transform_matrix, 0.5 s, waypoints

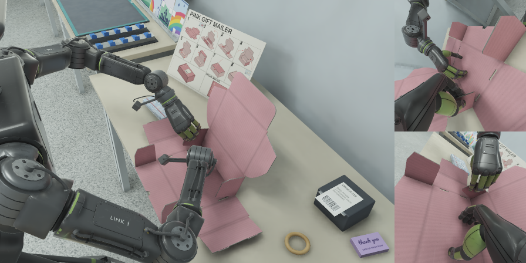R 487 -8 816, 0 0 -100, 45 89 0, 69, tips 15 4 124, 22 89 125, 5 87 124, -12 90 121, -28 91 108. L 527 132 867, 48 -2 -88, 13 99 4, 0, tips 14 -40 124, 22 -53 126, 4 -52 124, -12 -49 122, -28 -49 109. Base. Camera 149 -746 1733, 32 68 -66, 90 -43 -1
right matrix: -0.891 0.454 0.002 0.487 0.454 0.891 0.003 -0.008 -0.001 0.004 -1.000 0.816; gripper: 0.069; thumb: 0.015 0.004 0.124; index: 0.022 0.089 0.125; middle: 0.005 0.087 0.124; ring: -0.012 0.090 0.121; little: -0.028 0.091 0.108
left matrix: -0.869 0.126 0.479 0.527 0.131 0.991 -0.023 0.132 -0.478 0.043 -0.877 0.867; gripper: 0.000; thumb: 0.014 -0.040 0.124; index: 0.022 -0.053 0.126; middle: 0.004 -0.052 0.124; ring: -0.012 -0.049 0.122; little: -0.028 -0.049 0.109
base: 0.000 0.000 0.000

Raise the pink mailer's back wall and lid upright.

right matrix: -0.888 0.460 -0.008 0.485 0.460 0.888 -0.013 -0.013 0.002 -0.015 -1.000 0.801; gripper: 0.068; thumb: 0.015 0.006 0.125; index: 0.021 0.088 0.126; middle: 0.004 0.089 0.125; ring: -0.013 0.090 0.121
left matrix: -0.854 0.126 0.505 0.513 0.132 0.991 -0.024 0.133 -0.503 0.046 -0.863 0.841; thumb: 0.020 -0.069 0.110; index: 0.019 -0.034 0.117; middle: 0.004 -0.047 0.122; ring: -0.011 -0.045 0.119; little: -0.028 -0.050 0.109
